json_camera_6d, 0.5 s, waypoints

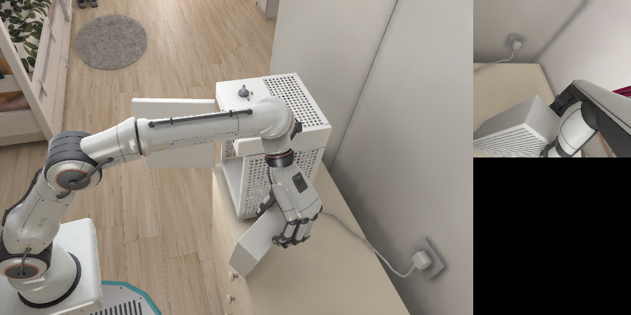R 120 174 867, -25 71 66, 70 60 -39, 62, tips 7 0 177, 31 82 180, 5 85 181, -20 87 176, -39 80 155. Camera 1031, 5 -67 -74
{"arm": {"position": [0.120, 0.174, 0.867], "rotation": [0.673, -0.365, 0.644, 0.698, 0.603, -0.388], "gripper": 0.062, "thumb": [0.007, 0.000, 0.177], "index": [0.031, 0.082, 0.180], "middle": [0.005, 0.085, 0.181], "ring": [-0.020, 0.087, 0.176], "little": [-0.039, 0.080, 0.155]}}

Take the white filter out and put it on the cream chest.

{"arm": {"position": [0.222, 0.192, 0.876], "rotation": [0.380, -0.408, 0.830, 0.908, 0.336, -0.250], "gripper": 0.047, "thumb": [0.003, 0.025, 0.178], "index": [0.030, 0.072, 0.177], "middle": [0.006, 0.072, 0.176], "ring": [-0.018, 0.074, 0.171], "little": [-0.039, 0.080, 0.155]}}
